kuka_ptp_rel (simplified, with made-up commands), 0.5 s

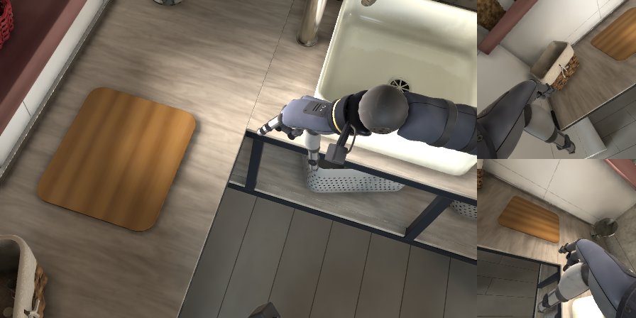R joints -17 61 17 114 48 -61 33, 469 -460 991, 9 10 -99, 96 -27 6, 72, tips 15 -12 123, 16 105 124, 6 44 74, -10 40 66, -22 39 60. L joints 48 4 -48 110 12 -114 52, 509 -8 1080, 0 0 -100, -100 0 0, 96, tips 15 12 123, 21 -106 124, 4 -106 125, -13 -107 122, -28 -104 102. Torso joints 789. Camera 444 44 1821, 11 -47 -87, -94 -33 6

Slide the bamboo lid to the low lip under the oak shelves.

R: PTP_REL {A1 21.51, A2 -6.01, A3 -11.57, A4 -20.28, A5 -2.19, A6 1.54, A7 1.79}
R: GRIP(71.7)
L: PTP_REL {A1 0.07, A2 -0.01, A3 0.07, A4 0.05, A5 0.06, A6 -0.11, A7 -0.03}
SET_torso({t1 -0.8})
